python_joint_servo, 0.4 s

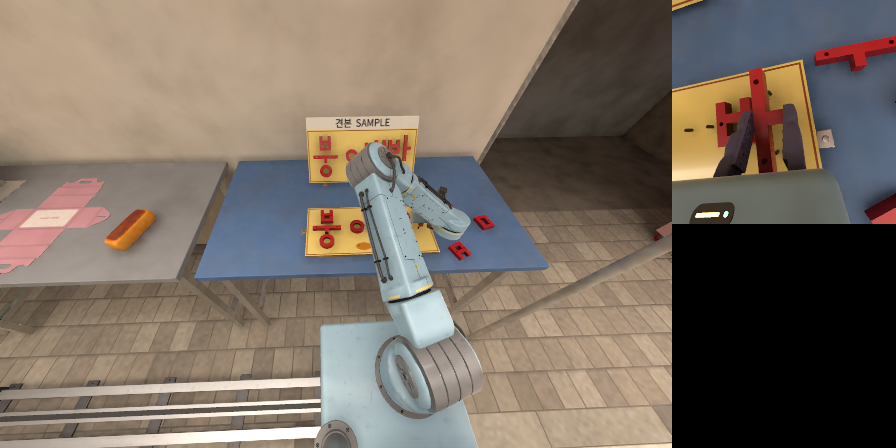R joints -16 68 -59 126 -14 -89 -100, 566 -194 865, 77 -2 -63, -3 -100 0, 31. Torso joints 534. Camera 16 180 1515, 62 -3 -78, -6 -100 0
arm.servo_j([-0.276, 1.184, -1.038, 2.195, -0.248, -1.557, -1.744])
arm.gripper.move(0.031)
torso.move(0.534)

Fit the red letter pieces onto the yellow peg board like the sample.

arm.servo_j([-0.264, 1.203, -1.023, 2.190, -0.222, -1.569, -1.751])
arm.gripper.move(0.000)
